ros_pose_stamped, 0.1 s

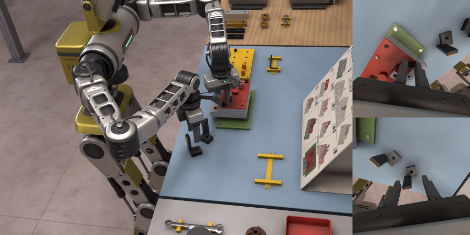R 355 -195 970, 0 0 -100, 51 -86 0, 50. L 427 -30 969, 0 1 -100, -89 -45 0, 17. Base. Camera 670 -1291 2017, -24 72 -65, 97 22 -12
right_pose: {position: {x: 0.3549, y: -0.1954, z: 0.9699}, orientation: {x: 0.965, y: 0.262, z: 0.000, w: 0.001}}
right_gripper: {position: 0.0502}
left_pose: {position: {x: 0.4271, y: -0.0298, z: 0.9687}, orientation: {x: -0.851, y: 0.526, z: 0.001, w: 0.002}}
left_gripper: {position: 0.0172}
base: {forward: 0.0000, left: 0.0000, turn_left: 0.000}

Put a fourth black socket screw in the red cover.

right_pose: {position: {x: 0.3549, y: -0.1953, z: 0.9701}, orientation: {x: 0.965, y: 0.262, z: 0.000, w: 0.001}}
left_pose: {position: {x: 0.4271, y: -0.0298, z: 0.9787}, orientation: {x: -0.851, y: 0.525, z: 0.001, w: 0.002}}
